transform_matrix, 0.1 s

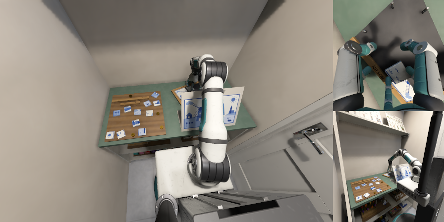R 742 -187 56, 6 -19 -98, -30 93 -20, 95, tips 0 -55 147, 53 -17 147, 33 45 147, -33 45 147, -53 -17 147. Base. Head -8 56. Camera 14 176 778, 55 -8 -83, -13 -99 0
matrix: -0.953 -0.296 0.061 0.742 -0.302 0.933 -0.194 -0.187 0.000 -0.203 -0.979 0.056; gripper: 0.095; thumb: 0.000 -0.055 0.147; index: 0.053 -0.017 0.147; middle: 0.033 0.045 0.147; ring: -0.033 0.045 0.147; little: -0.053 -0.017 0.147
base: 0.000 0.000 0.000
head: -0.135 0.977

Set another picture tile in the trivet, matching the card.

matrix: -0.951 -0.302 0.070 0.744 -0.310 0.931 -0.194 -0.186 -0.007 -0.207 -0.978 0.045; gripper: 0.080; index: 0.052 -0.017 0.147; middle: 0.023 0.042 0.146; ring: -0.023 0.042 0.145
head: -0.136 0.977
